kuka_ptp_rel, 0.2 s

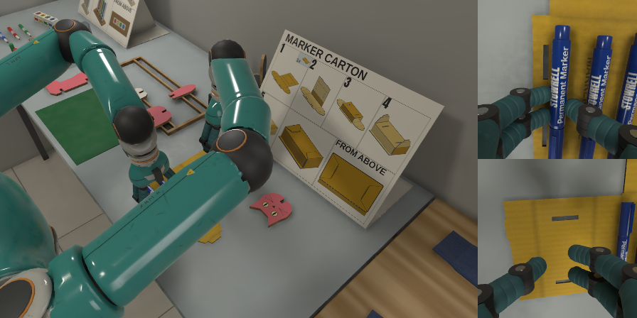R joints 133 38 -89 68 -68 90 57, 573 -14 81, -12 0 -99, -99 -2 12, 19, tips 0 -19 146, 12 18 147, -12 17 147. L joints 127 45 -84 120 -88 82 103, 399 5 21, 7 0 -100, 100 1 7, 10, tips 0 14 145, 12 -13 146, -12 -13 146. Torso joints 305. Base. Camera 158 -535 712, 47 52 -71, 74 -68 -1

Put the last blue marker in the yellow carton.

R: GRIP(19.5)
L: GRIP(0.0)
L: SET_thumb({thumb_x 0.0, thumb_y 7.5, thumb_z 3.7})
L: SET_index({index_x 0.0, index_y -7.1, index_z 2.3})
L: SET_middle({middle_x 0.0, middle_y -5.4, middle_z 2.5})
